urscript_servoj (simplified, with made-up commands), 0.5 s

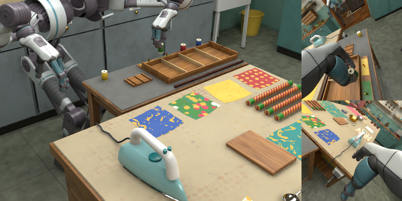R joints 29 82 39 112 83 -86 17, 603 -574 188, 0 0 -100, 100 0 0, 119, tips 21 -14 152, 30 130 154, 6 130 155. L joints 116 55 -63 120 107 -74 -20, 600 105 107, 0 -1 -100, -9 100 -1, 19, tips 21 -35 153, 30 -74 155, 5 -74 154. Torso joints 274. Base. Camera 1597 -1317 808, -51 69 -51, 80 60 0
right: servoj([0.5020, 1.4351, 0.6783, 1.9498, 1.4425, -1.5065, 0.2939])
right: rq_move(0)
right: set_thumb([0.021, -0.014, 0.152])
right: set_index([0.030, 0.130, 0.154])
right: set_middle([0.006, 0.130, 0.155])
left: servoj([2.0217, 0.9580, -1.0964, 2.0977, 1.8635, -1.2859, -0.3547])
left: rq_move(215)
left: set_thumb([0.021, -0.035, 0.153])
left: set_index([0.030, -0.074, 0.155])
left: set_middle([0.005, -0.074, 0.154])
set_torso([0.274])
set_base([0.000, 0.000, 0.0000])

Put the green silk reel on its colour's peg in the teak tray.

right: servoj([0.5010, 1.4367, 0.6768, 1.9499, 1.4417, -1.5063, 0.2942])
left: servoj([1.9682, 1.0744, -1.0693, 2.1022, 1.9166, -1.3012, -0.4717])
left: rq_move(246)
left: set_thumb([0.023, -0.048, 0.150])
left: set_index([0.030, -0.065, 0.153])
left: set_middle([0.006, -0.071, 0.153])
